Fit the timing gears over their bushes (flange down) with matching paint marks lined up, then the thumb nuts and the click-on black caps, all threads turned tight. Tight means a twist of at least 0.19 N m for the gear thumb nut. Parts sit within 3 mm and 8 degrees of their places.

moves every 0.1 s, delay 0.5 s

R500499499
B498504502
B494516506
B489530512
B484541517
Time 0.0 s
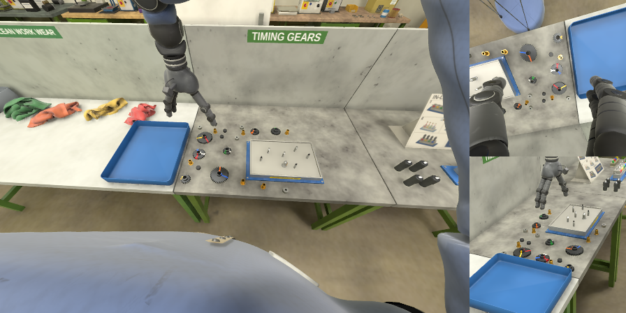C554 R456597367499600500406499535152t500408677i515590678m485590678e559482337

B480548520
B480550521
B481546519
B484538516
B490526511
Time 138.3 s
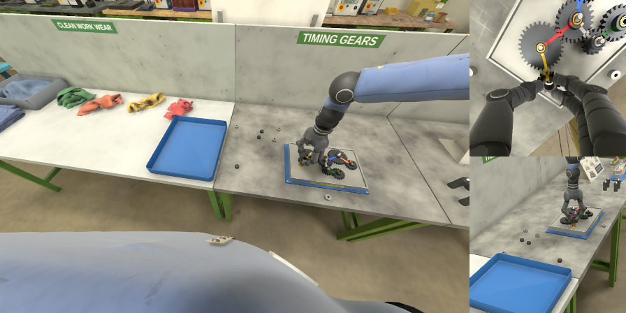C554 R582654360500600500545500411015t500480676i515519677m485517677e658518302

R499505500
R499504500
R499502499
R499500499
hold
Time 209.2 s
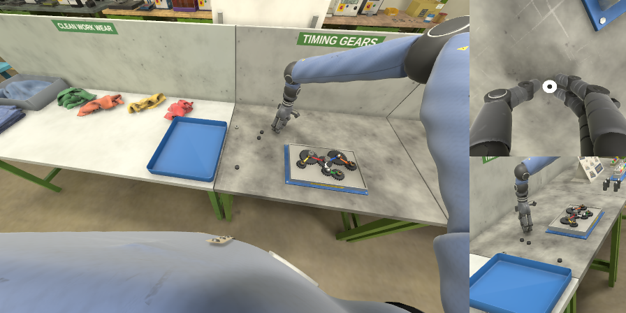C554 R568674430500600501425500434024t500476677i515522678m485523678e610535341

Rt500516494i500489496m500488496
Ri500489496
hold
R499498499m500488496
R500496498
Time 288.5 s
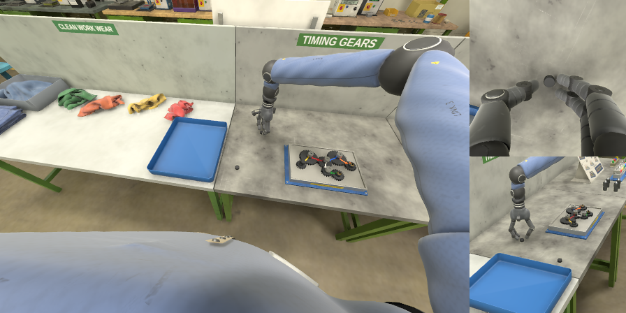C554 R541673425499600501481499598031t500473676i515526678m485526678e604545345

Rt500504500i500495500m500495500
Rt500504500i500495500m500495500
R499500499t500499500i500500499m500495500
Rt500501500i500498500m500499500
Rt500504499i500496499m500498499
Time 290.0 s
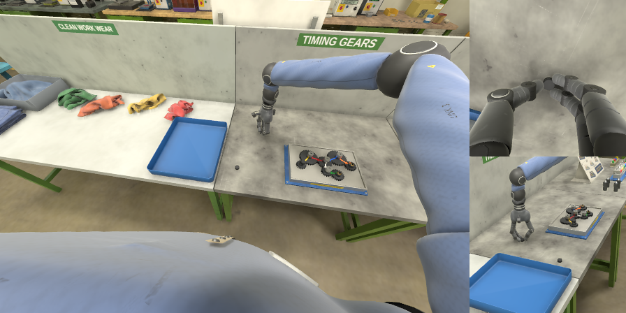C554 R541674425499600501481499598013t500481676i515518678m485515678e604546345

R542485457499503500500e549488468
R542486457499503500500e546491467
R543485457498503500500e547491463
R542485456498503500500e545492461
R542486456499503500500e542492459
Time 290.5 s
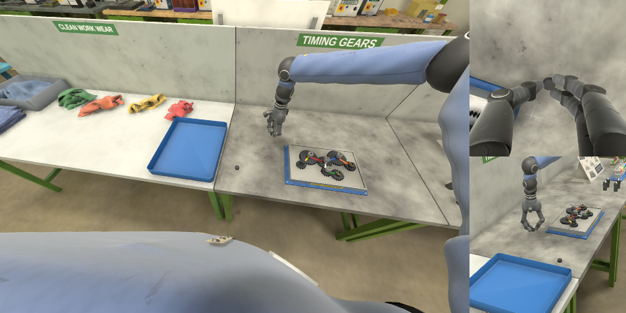C554 R556663410500600501482499598013t500481676i515518678m485515678e621537336

R543486457499503500500e540492457
R543485456498503500500e538492455
R542485457498503500500e536493453
R542486457499503500500e534494450
R543486457499503500500e533495447
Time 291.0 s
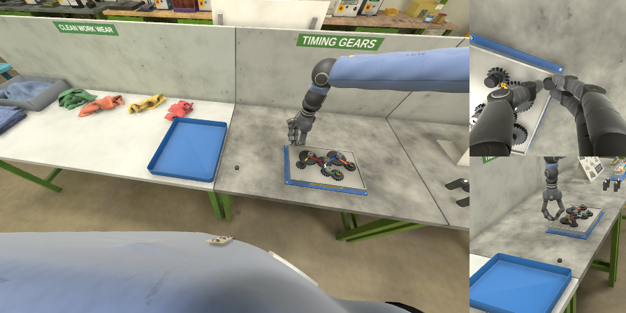C554 R580656387500600501488499599013t500481676i515518678m485515678e648530316

R542486457499503500500e530499447
R541489458498503500500e528500446
R535505464499502500500e521507456
R527520472499502499500
R515524484
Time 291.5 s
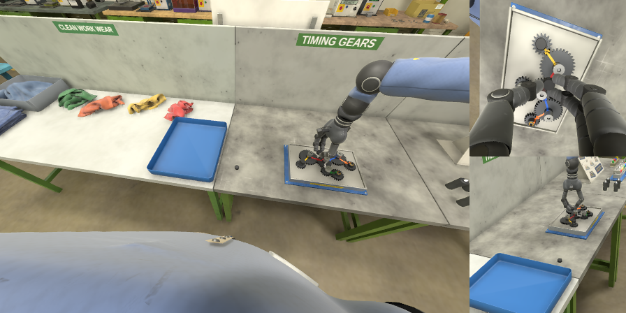C554 R604648364499600501494499600013t500481676i515518678m485515678e670525289

R504520495
R499511499
R498503499
R499500498
hold
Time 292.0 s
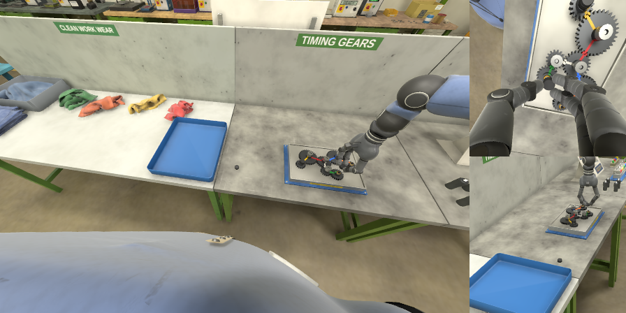C554 R623651345499600500498500600013t500481676i515518678m485515678e683527264

hold
hold
hold
hold
R498498500
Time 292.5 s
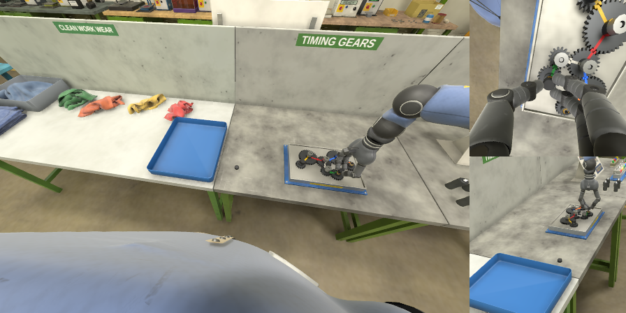C554 R624656344499600500498500600013t500481676i515518678m485515678e684530264

hold
hold
hold
R499502500
R499505501501500501500
R499505501
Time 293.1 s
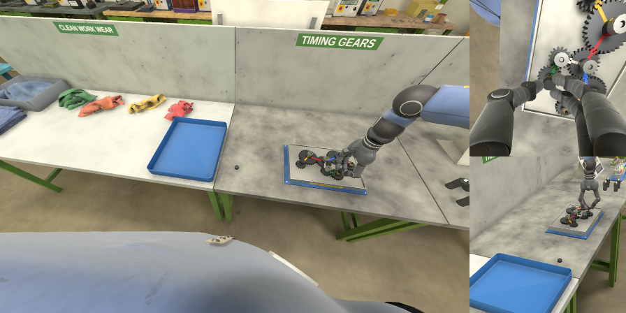C554 R624656345499600500498500600013t500481676i515518678m485515678e684530264

R499503500
R499502500
R499502499
hold
hold
R498498500
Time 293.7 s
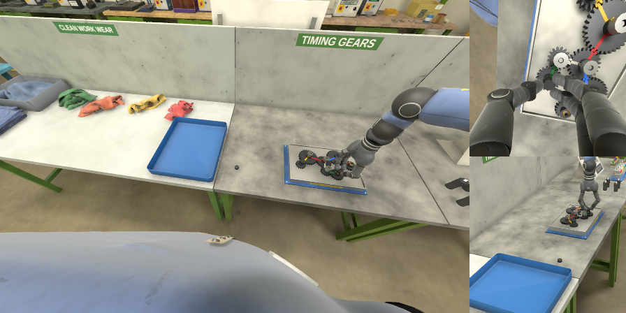C554 R624658345498600500498500600013t500481676i515518678m485515678e684532264

hold
Rt500509497i500491497m500494498
Rt500518493i500484494m500486495
R499499499t500528486i500477490m500478490
R499500499t500530485i500476489m500478490
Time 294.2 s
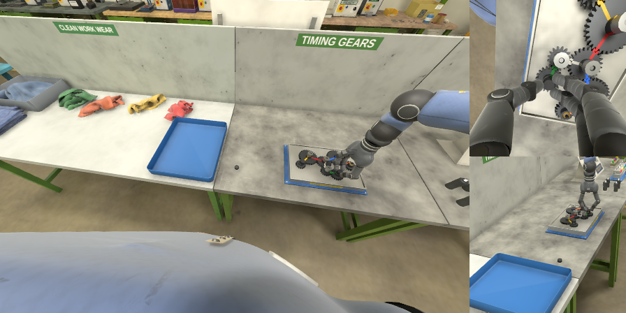C554 R624659345499600500498500600013t500481676i515518678m485515678e684533264

R498502500
R498505500t500522490i500480491m500482492
R498508500t500518492i500482492m500485493
R498512500t500515494i500486495m500488495
R498515500t500511496i500489496m500491496e499507504
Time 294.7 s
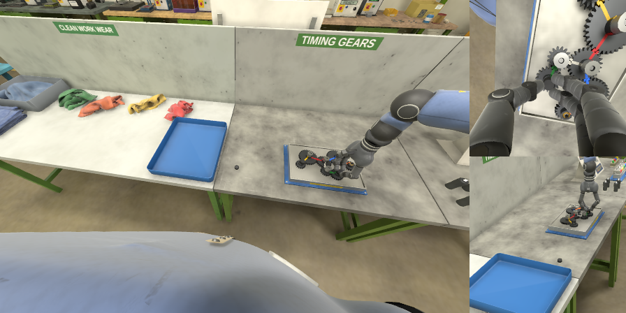C554 R624659345499600500498500600008t500483675i515515677m485512677e684533264

R498517500t500508498i500492498m500494498
R498518500t500505499i500495498m500497499
R498518499t500502501i500498500m500500501
hold
Rt500507499m500500501
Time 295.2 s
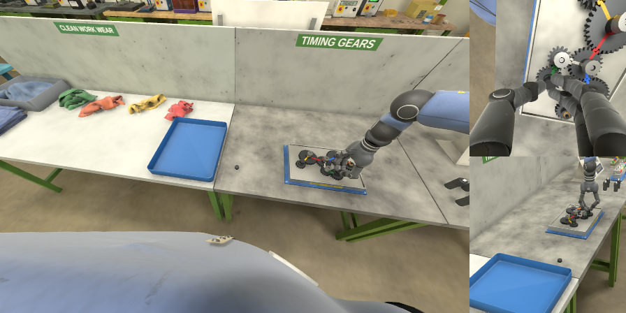C554 R624659346499600501498499600006t500485674i515515677m485512677e684533265

Rt500510497i500498501m500501501
Rt500512496m500501501
Ri500497501m500500501
R498512496t500513496m500499501
R498507497i500496501
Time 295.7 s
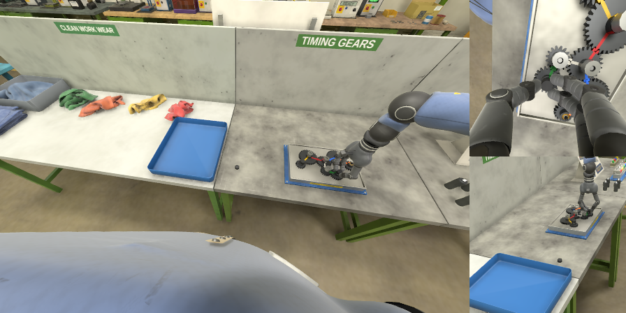C554 R625661347499600501498499600012t500477677i515513675m485510675e684533265

R498502497t500514495i500495500m500498500
R498498497t500512496i500496500m500499501
R498496497t500507498i500499501m500501502
R498495498t500506498m500501501
R498495499
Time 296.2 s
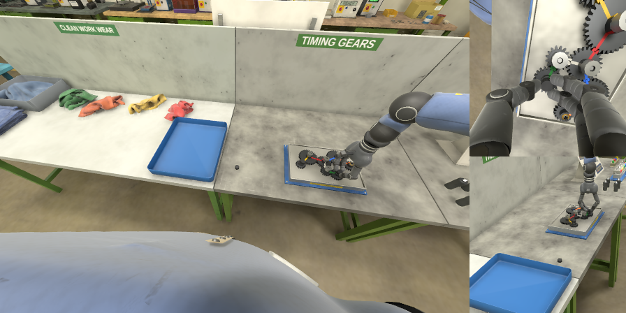C554 R624661346498600502498498600012t500478677i515513675m485510675e684533265

hold
hold
Rt500504499i500496498m500497499
hold
Rt500503499i500497499m500498499
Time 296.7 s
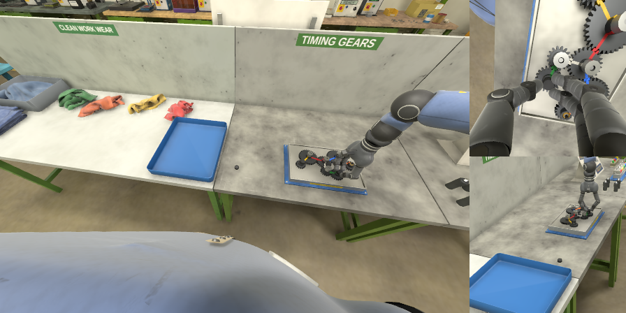C554 R624659345498600501498499600013t500480677i515516678m485513677e684533263

R498498499t500501500i500499500m500499500
Rt500499500i500501501m500501500
Rt500498500i500503500m500503500
Rt500496500i500504500m500504500
Rt500495500i500505500m500505500
Rt500494500i500508500m500511500
Rm500509501
hold
Rm500502500
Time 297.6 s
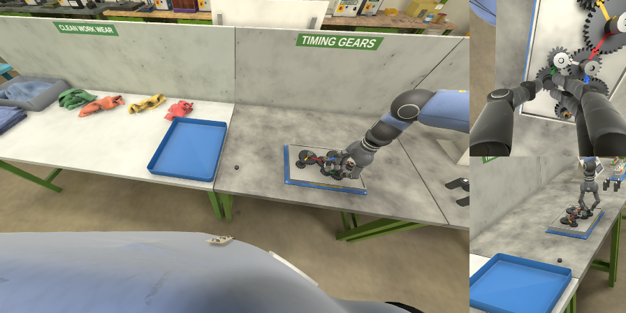C554 R624659345499600500498500600016t500479677i515518678m485516678e684532264

R499497500
R497488500
R491479500e498490501
R474476503500499500500e493487513
R456480505500497499500e488488526
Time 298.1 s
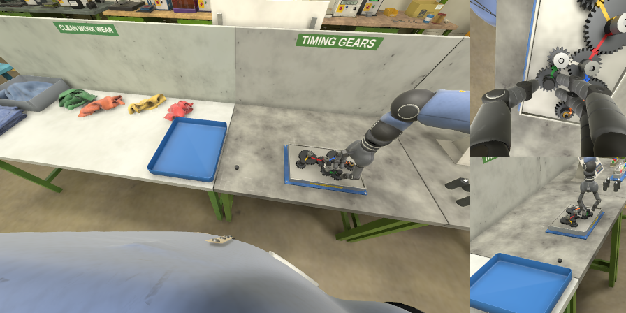C554 R624659345498600500498500600031t500472677i515526678m485526678e684532264

R444490507500495499500e481493539
R438501508500493500500e477500546
R435506509500491500500e474503550
R436506508500491500500e469504551
R436506507500491500500e468506549
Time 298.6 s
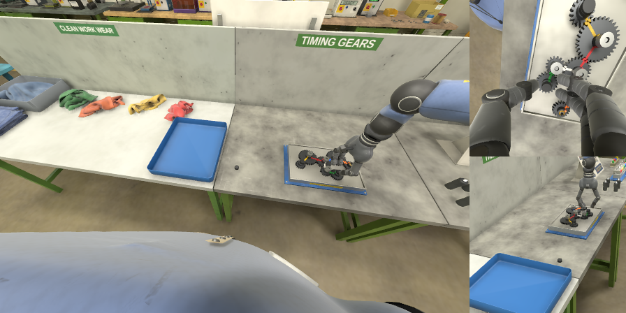C554 R616651346498600501497499600032t500472677i515526678m485526678e682529266

R435505507500491501500e464506548
R435506508500491501500e461506547
R435506508500491500500e459507546
R436505508500491500500e456508544
R436506508501491501500e455508540
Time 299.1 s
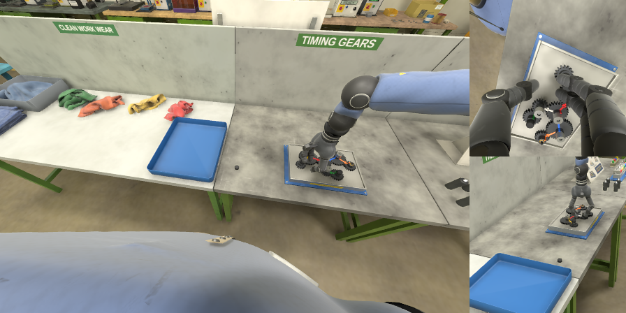C554 R582652350500600500482499598032t500472677i515526678m485526678e668526292

R435507508501491501500e450510539
R436506508500491500500e448510537
R436505508500492500500e445510534
R436507508501492500500e447509530
R442514507501493501500e450514525
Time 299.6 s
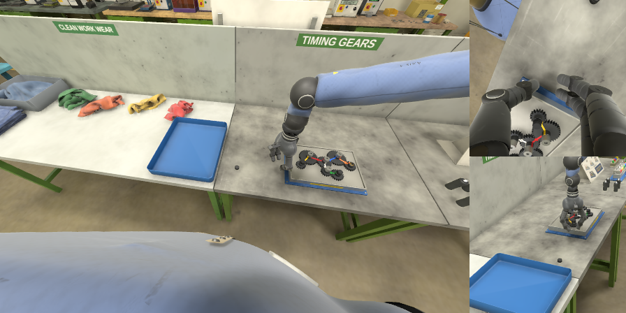C554 R547656355500600500465500594032t500472677i515526678m485526678e644529320

R451520506501495501500
R470522503
R487521501
R497513500
R499505499500500500500
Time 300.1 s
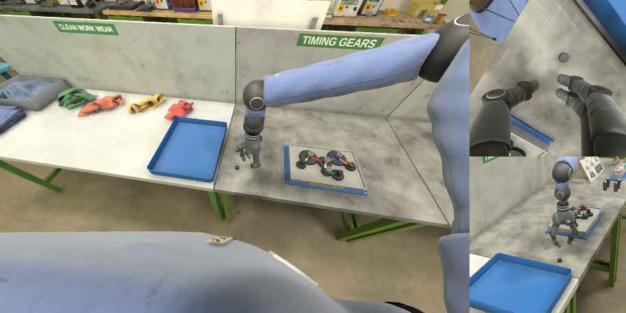C554 R512661359500600500451500587032t500472677i515526678m485526678e613533340

R499501499
hold
hold
hold
hold
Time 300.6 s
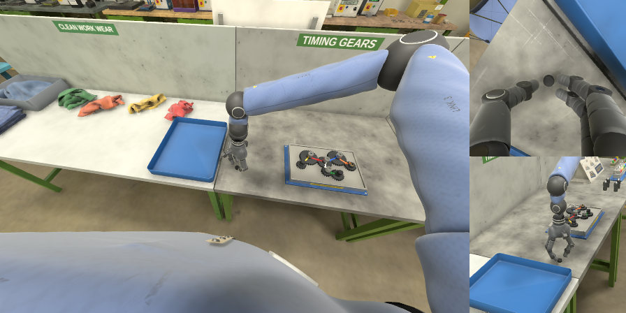C554 R501671360499600500448499585032t500472677i515526678m485526678e599542347

hold
hold
R500500499
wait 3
R499503500
R499506500
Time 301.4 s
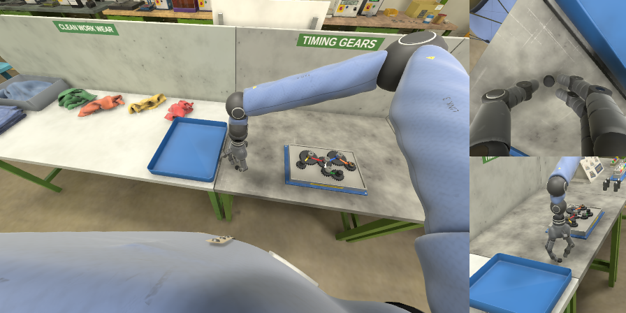C554 R501671360499600500448499585032t500472677i515526678m485526678e599542347

R499507499
R499506499t500505500i500495500m500496500
R499504499t500506500m500495500
R499502499t500506500i500495500
Rt500506500i500495500m500495500
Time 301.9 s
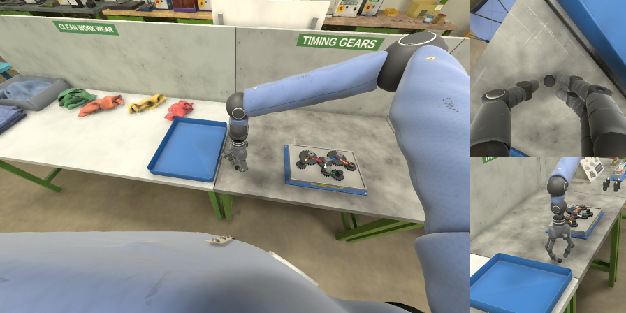C554 R501672360499600500448499585032t500472677i515526678m485526678e600543347

R499500500t500506500i500495500m500495500
Rt500506500i500495500m500495500
Rt500501499i500500499m500495500
Rt500503499i500498499m500499500
Rt500506498i500495499m500498499
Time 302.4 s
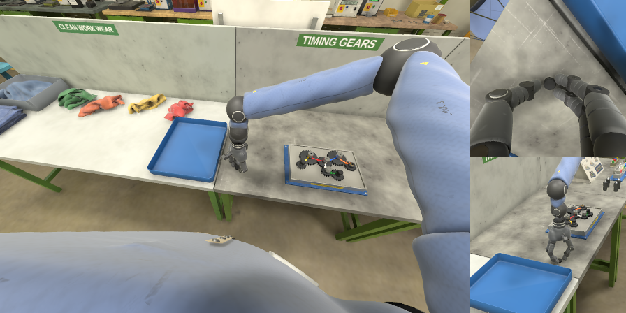C554 R501675360499600500448500585022t500478677i515522678m485522678e599545347

Rt500509497i500493498m500497498
Rt500509497i500493498m500495498
hold
R499499499
R499496499e500495500
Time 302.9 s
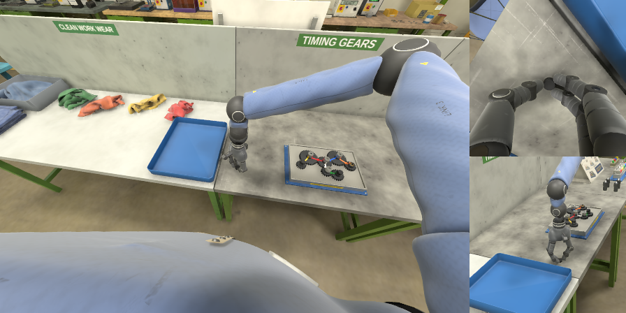C554 R501675360499600500448500585015t500481677i515520678m485517678e599545347

R501487500
R505478500
R520472498
R537470498
R551477498500499500500e549478476
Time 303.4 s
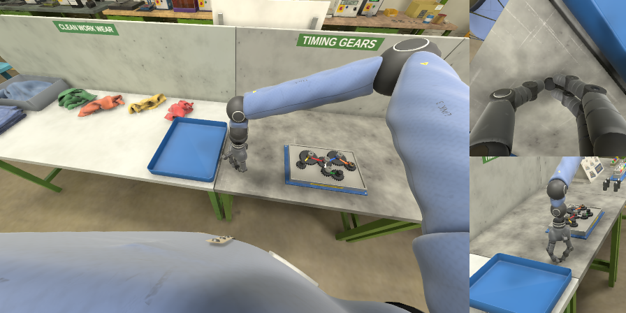C554 R501675360499600500448499585013t500483677i515519678m485517678e599545347

R558486498500498500500
R560489498499498500500
R560490498499497499500e550489468
R560491498499497499500e547488466
R560491498e547490463
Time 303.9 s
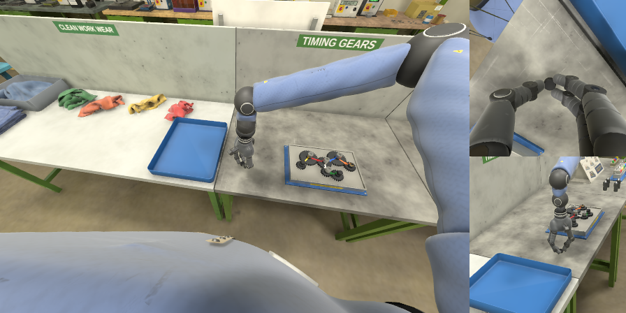C554 R511664360499600501448499585013t500483677i515519678m485517678e610537343

R560491498500498500500e544493461
R561491497500497499500e543493459
R561490498500497499500e540493458
R560490498499498499500e536495459
R560491498499498499500e533495459
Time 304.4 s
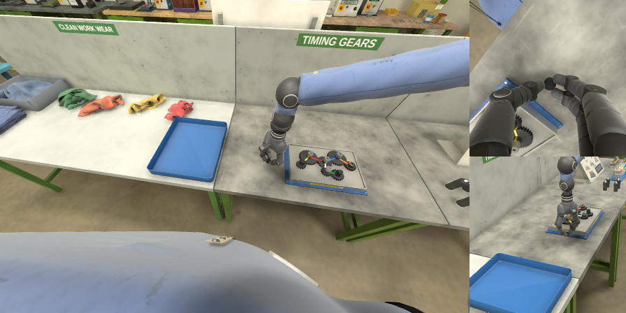C554 R544657359499600500444499583013t500483677i515519678m485517678e637528325

R559491498500498499500e530495459
R560490498500498499500e527495459
R560490498500497499500e524498461
R560490498500497499500e522499462
R560490498500498499500e519498464
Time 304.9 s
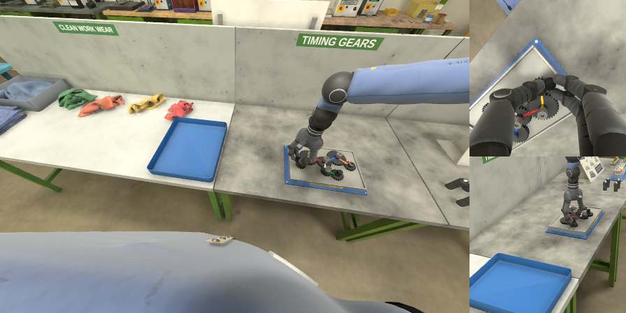C554 R578653359499600500440499580013t500483677i515519678m485517678e660524302

R560491498500498499500e515498468
R558493498500498499500e513500471
R553504498e511507478
R543516498500499499500e508512487
R525521499
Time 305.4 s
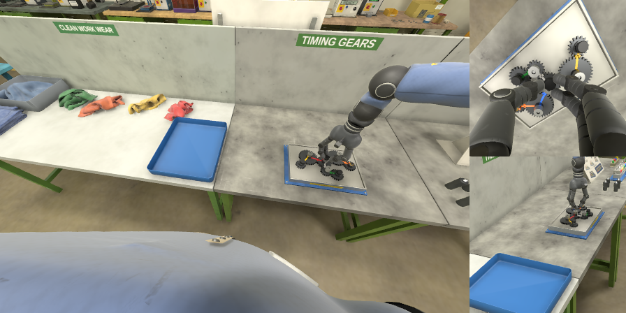C554 R612649358499600500436500577013t500483677i515519678m485517678e675521280

R509518500
R500510500
R497504499
hold
R498499499500500500500
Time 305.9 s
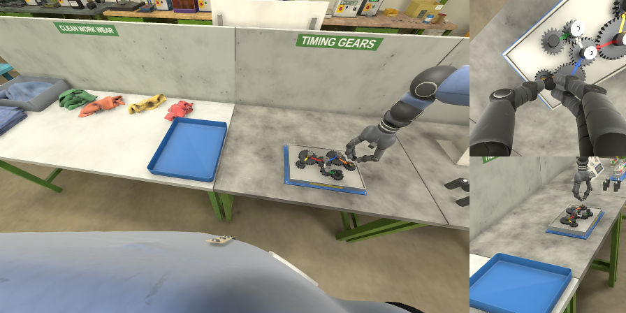C554 R643650358500600500434500575013t500483677i515519678m485517678e681523265

hold
R499499500
hold
hold
hold
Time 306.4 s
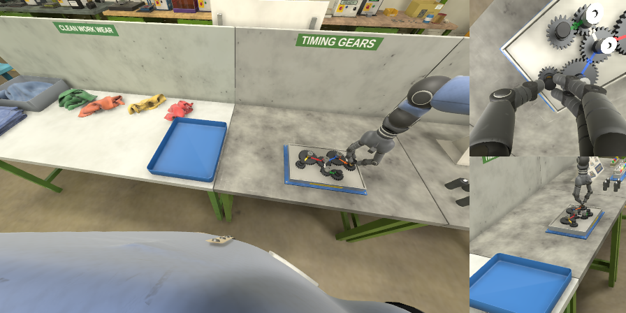C554 R645656358500600500434500575013t500483677i515519678m485517678e682526265

hold
hold
R498497499
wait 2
R499499500
hold
R499500499
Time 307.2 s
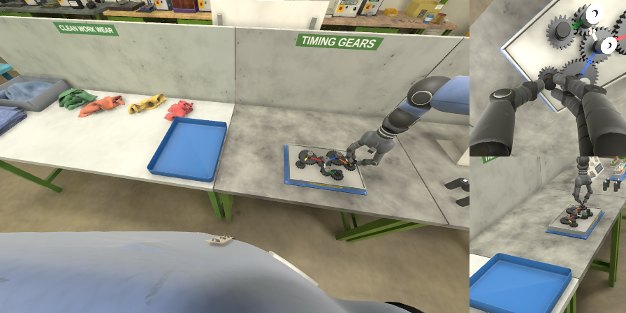C554 R645656358500600500434500575013t500483677i515519678m485517678e682526266

R500503499499500500500
R500504499498500501500
R499504499
R499503499
R499502499
hold
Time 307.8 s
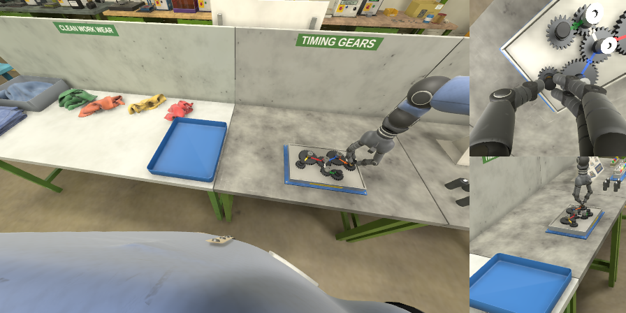C554 R645656358500600499434500575013t500483677i515519678m485517678e682526266

Rt500506498i500493498m500495498
hold
hold
R499499500t500514494i500487495m500490496
Rt500524488i500480491m500482492
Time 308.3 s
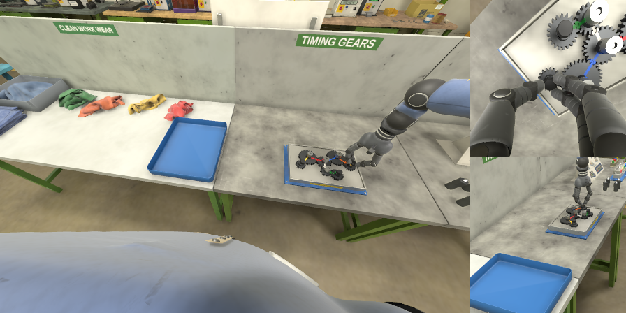C554 R645659358499600498434501575013t500483677i515519678m485517678e682527267

R498500499t500530484i500475489m500477490
R498501499m500479491
R498505499t500523489i500479491m500482492
R498508499t500518492i500481492m500484493
R498512499t500516493i500485494m500488495
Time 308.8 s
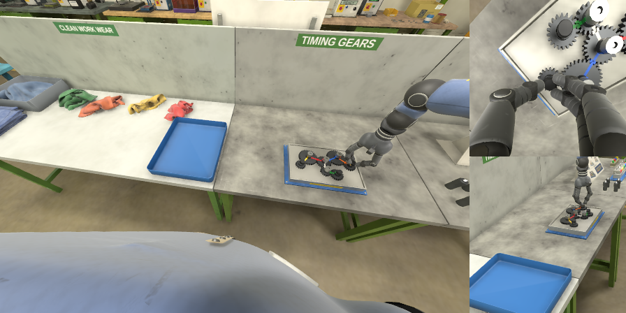C554 R646659358499600498434501575011t500483677i515518678m485516677e682528267

R498515499500500500500t500512496i500488496m500491497
R498517499t500508497i500491497m500494498
R499518499t500505499i500494498m500497499e499508505
R499518499t500502501i500497500m500500501
hold
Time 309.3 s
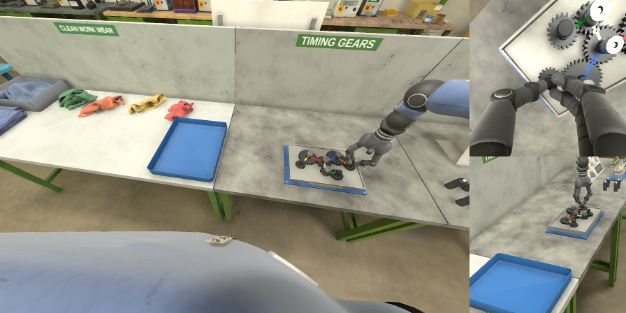C554 R646659358499600498434501575005t500488674i515516677m485514677e682528268

hold
Rt500509497i500497501m500501501
Rt500510497m500501501
Rt500511496i500496500m500500501
R500512497t500512496
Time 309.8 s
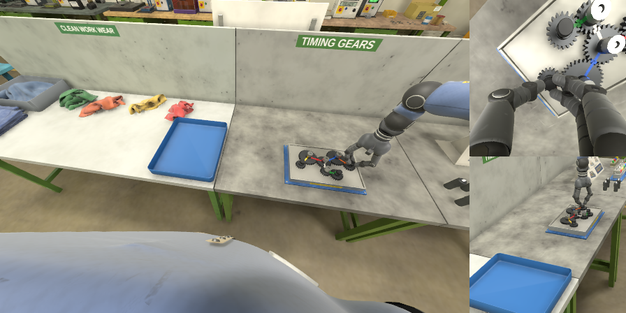C554 R646661359499600499434501575012t500481676i515517676m485514676e682528269

R500507497i500495500m500499501
R499502497t500513495m500498500
R499498498t500513495i500493499m500497500
R499496498
R499495498t500510496i500493499m500497500
R498495499t500508497i500494499m500498500
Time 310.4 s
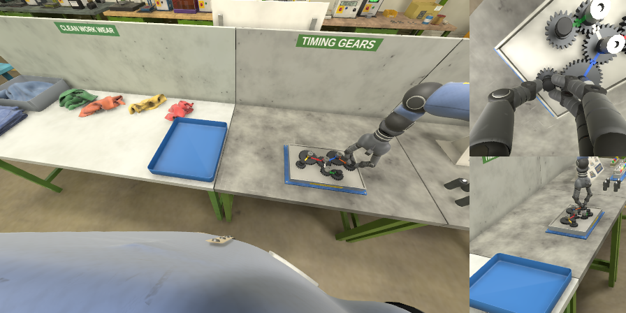C554 R646661359499600499434500575012t500480677i515516676m485513675e683529268

R498496499t500506498
Rt500505498i500495498m500498499
Rt500504499
hold
Rt500503499i500496499m500498499
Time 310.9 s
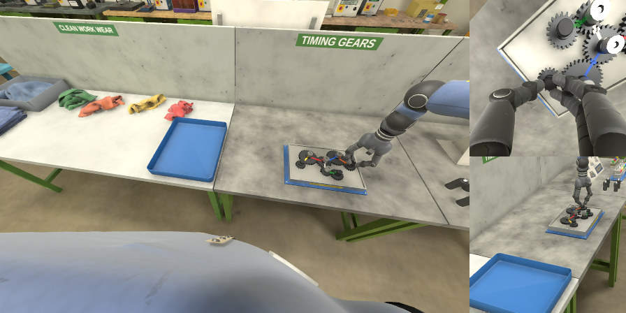C554 R646660358499600498434500575012t500483677i515518678m485515677e682528267

Rt500501500i500499500m500499500
Rt500499499i500501500m500501500
Rt500498499i500503500m500503500
Rt500497500i500504500m500504500
Rt500496500i500505500m500505500
Rt500489500i500510500m500512500
Ri500507500m500509500
Rt500493500m500506501
hold
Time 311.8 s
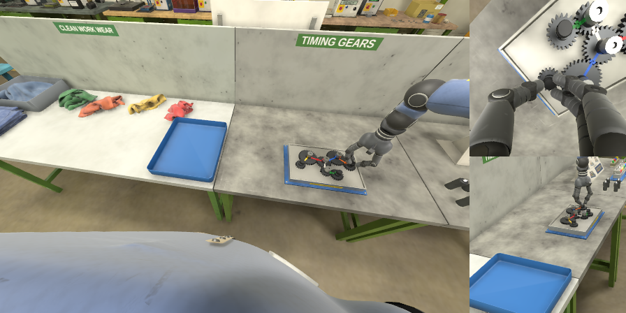C554 R645659358499600498434501575014t500482676i515519678m485517677e682528267

R499497500
R499490500
R499480499
R498468499e499486495
R498458500e498480494
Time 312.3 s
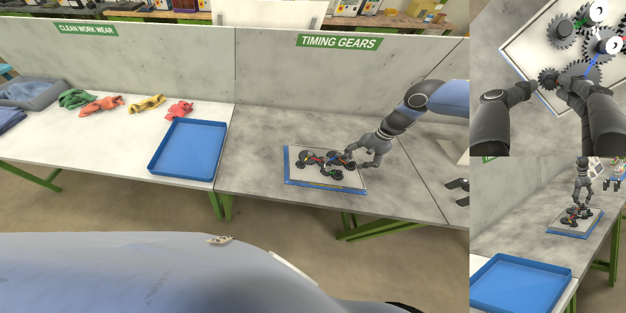C554 R645659358499600498434501575035t500470676i515528678m485528678e682528267

R498453500e498479493
R498452500e498480493
R499454500e497481494
R499458499e497483495
R499469499e497487497
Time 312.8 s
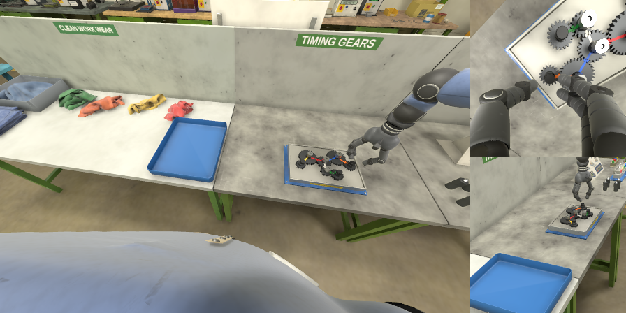C554 R645649358499600498434501575036t500470676i515528678m485529678e682523265

R499480500e496486499
R498490500e495487502
Re496490503
hold
R499498499
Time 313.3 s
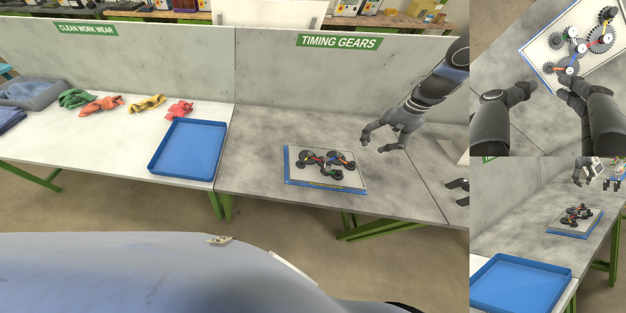C554 R646625358499600499434501575036t500470676i515528678m485529678e681512260

hold
hold
hold
hold
hold
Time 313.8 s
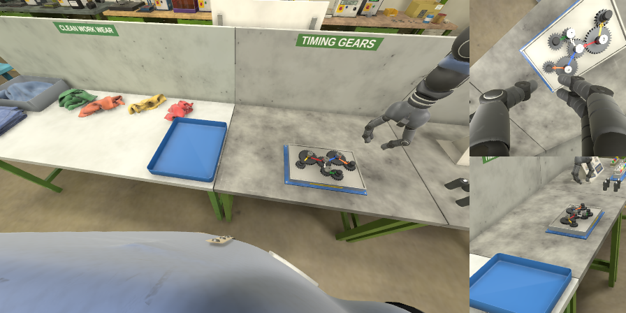C554 R646622358499600498434501575036t500470676i515528678m485529678e679505260

hold
hold
hold
hold
hold
